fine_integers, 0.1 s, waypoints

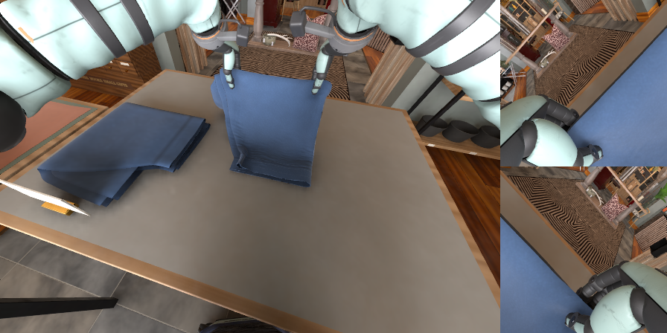R 660 -192 152, -1 0 -100, 94 -35 -1, 4, tips 15 34 103, 20 51 105, 4 51 104. L 729 -3 131, -1 -2 -100, -94 35 0, 3, tips 16 -34 103, 20 -50 105, 4 -50 104. Base. Head -5 27. Camera 307 -9 334, 61 -8 -79, -8 -100 4
65966,-19233,15222,-25766,-17936,111,425,1520,3375,10272,2003,5060,10499,376,5059,10443,72921,-342,13091,17778,-25700,201,310,1614,-3398,10312,2015,-4976,10538,371,-4962,10449,0,0,0,-882,4716

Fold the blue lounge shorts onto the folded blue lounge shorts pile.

65944,-19199,15484,-25765,-17941,110,34,1661,5715,9020,1670,3199,9657,395,4161,10032,72994,-279,13764,17870,-25825,45,0,1687,-5945,8985,1610,-2969,9595,371,-4062,10049,54,37,-4,-853,4718
